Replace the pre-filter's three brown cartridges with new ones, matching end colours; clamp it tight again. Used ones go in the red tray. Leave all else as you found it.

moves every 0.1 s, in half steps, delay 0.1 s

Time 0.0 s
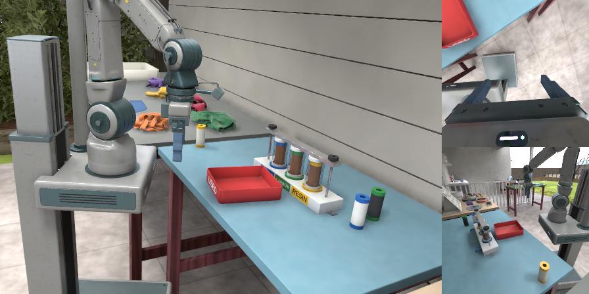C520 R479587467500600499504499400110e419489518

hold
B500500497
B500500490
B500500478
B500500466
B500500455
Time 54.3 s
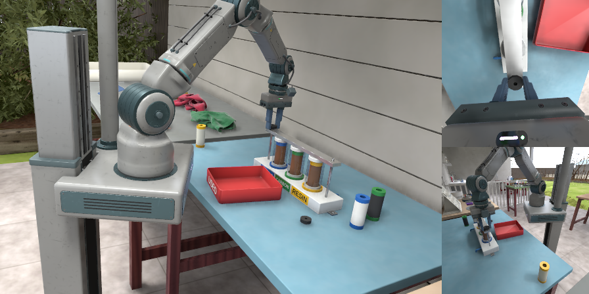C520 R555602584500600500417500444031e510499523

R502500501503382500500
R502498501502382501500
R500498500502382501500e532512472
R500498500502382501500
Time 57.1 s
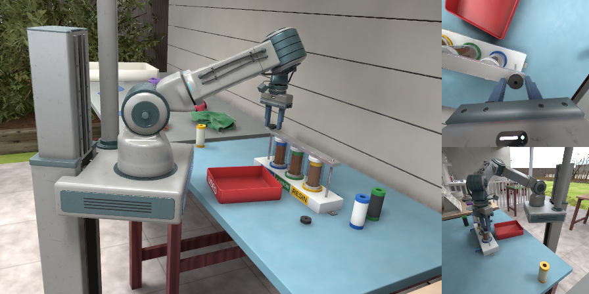C520 R555601584500600500427500568042e541524500

R500500500
R500500500500526500500
R500500500500570500500
R500498500500604500500e485476509
R498498499500618500500
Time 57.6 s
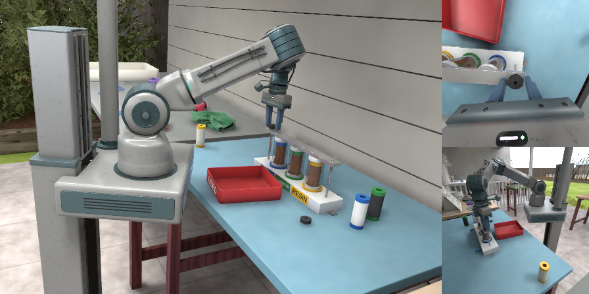C520 R555601585500600500450500587042e540522500

R500500500500620500500
R498500499499620502500e479472514
R500500500499620502500
R501500498498622499500
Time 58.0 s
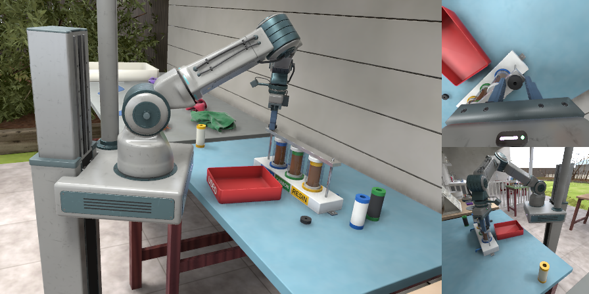C520 R555601584500600500531500595042e536516503

R500500500498620499500e478472515
R497500500498620499500
R500500500500620500500
R500500500500620500500
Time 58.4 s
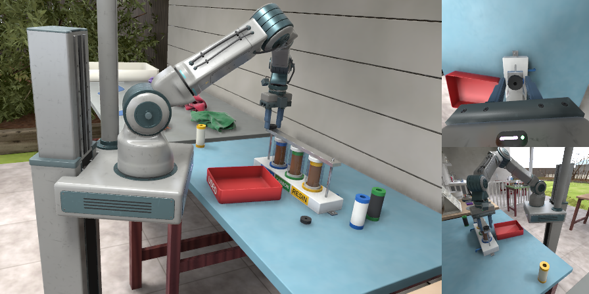C520 R555601585500600500591500541042e531511506

R500500500500620500500e476480517
R500500497499620502500
R501500498499620502500
R500498500498620499500
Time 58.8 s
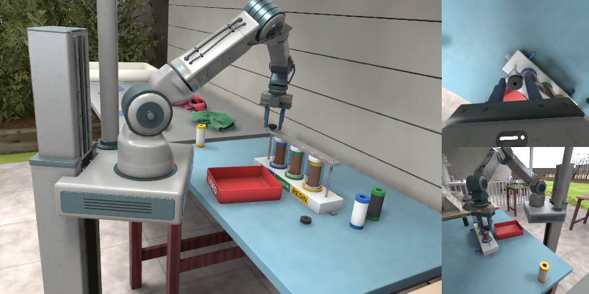C520 R555601584500600500591501459042e526506510

R499500502498620499500
R498500499498620499500e474484520
R498500499500620500500
R501500498500620500500
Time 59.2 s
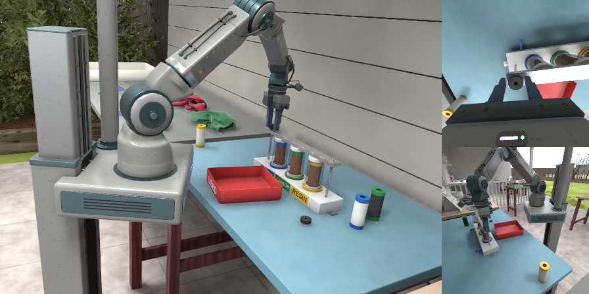C520 R555601584500600500531500405042e520502515

R500500500500620500500
R500500500499620502500
R500500500497620500500
R500500500498620499500
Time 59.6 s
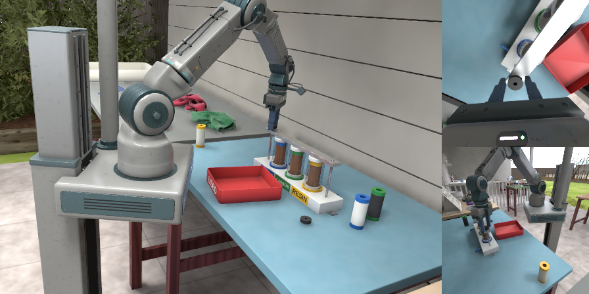C520 R555601584499600500450500413042e514500519

R499500502498620499500e475492521
R498498499500620500500
R500500497500620500500
R500500500498620499500
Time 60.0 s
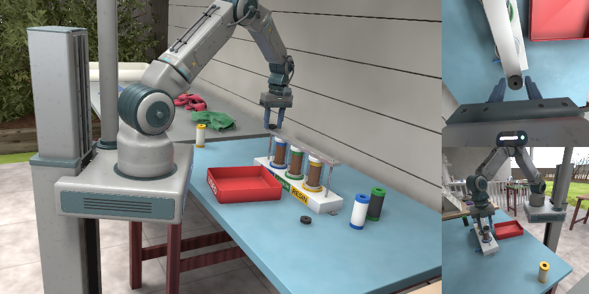C520 R555601584500600500401500489042e508498525

R500500500498616499500
R500500500498608499500e460500537
R500502497500594500500e449504549
R499500502500558500500
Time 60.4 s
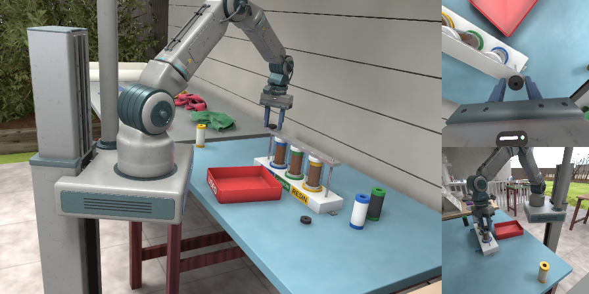C520 R555602584500600500416500554042e503498530

hold
hold
R500500497500500500487
hold
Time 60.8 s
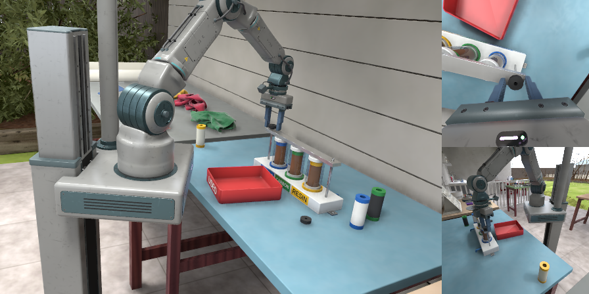C520 R555602584500600500427500568042e498498534

hold
hold
R500500500500488500500e495502506
R500500500500448500496e496502505
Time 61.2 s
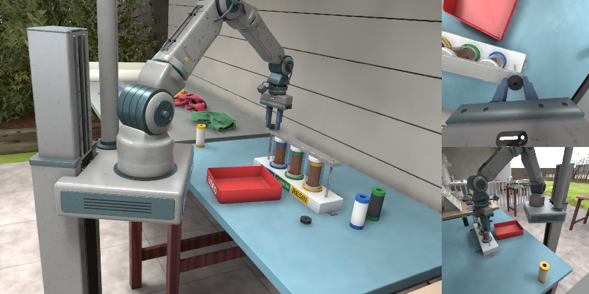C520 R555602585500600501427500568031e498498534

R500500500500406500500
R500500500500384500500
R500498500500380500500
R500498500502380501500
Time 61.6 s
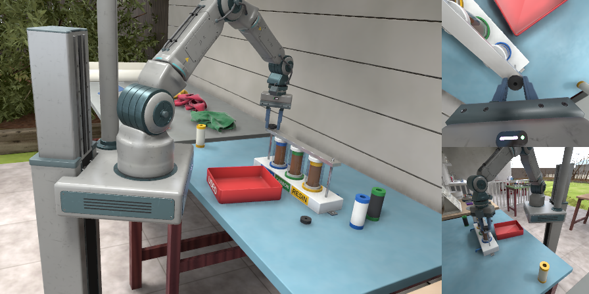C520 R555602584500600500401500511031e499498533

R500498500502380501500
R500498500502380501500
R500498500502380501500
R500498500502380501500
